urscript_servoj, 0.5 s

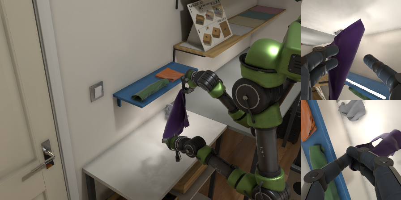R joints -35 9 127 -57 -77 -151, 554 -99 376, 54 -32 -78, -77 19 -61, 0, tips 0 -5 146, 12 2 147, -12 5 148. L joints -8 -26 122 -2 -30 -107, 472 86 191, 55 -67 -50, 77 64 -2, 40, tips 0 29 146, 12 -28 147, -12 -28 146. Torso joints 715. Camera -189 1071 1093, 55 -67 -50, -76 -64 1
servoj([-0.6036, 0.1526, 2.2086, -0.9955, -1.3361, -2.6380]) # right
rq_move(255) # right
set_thumb([0.000, -0.005, 0.146]) # right
set_index([0.012, 0.002, 0.147]) # right
set_middle([-0.012, 0.005, 0.148]) # right
servoj([-0.1363, -0.4468, 2.1313, -0.0396, -0.5174, -1.8652]) # left
rq_move(175) # left
set_thumb([0.000, 0.029, 0.146]) # left
set_index([0.012, -0.028, 0.147]) # left
set_middle([-0.012, -0.028, 0.146]) # left
set_torso([0.715])

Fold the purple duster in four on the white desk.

servoj([-0.6041, 0.1522, 2.2094, -0.9955, -1.3367, -2.6386]) # right
set_thumb([0.000, 0.008, 0.140]) # right
set_index([0.012, -0.009, 0.143]) # right
set_middle([-0.012, -0.006, 0.143]) # right
servoj([-0.1760, -0.4397, 1.9797, 0.0443, -0.3289, -1.8961]) # left
rq_move(174) # left
set_index([0.012, -0.027, 0.146]) # left
